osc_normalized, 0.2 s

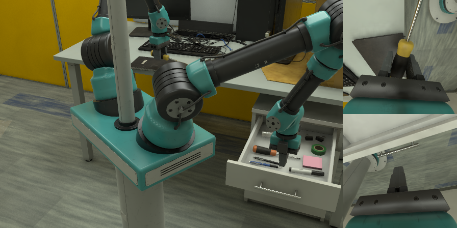R 403 -322 167, -6 -8 -99, 41 -91 5, 0. L 430 460 330, -1 -1 -100, -96 -28 1, 33. Camera -557 -971 990, 51 70 -49, 80 -60 -2

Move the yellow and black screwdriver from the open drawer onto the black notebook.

[-0.124, -0.062, -0.256, -0.010, -0.007, 0.063, 1.00, -0.002, 0.291, -0.015, 0.006, -0.009, -0.035, 1.00]
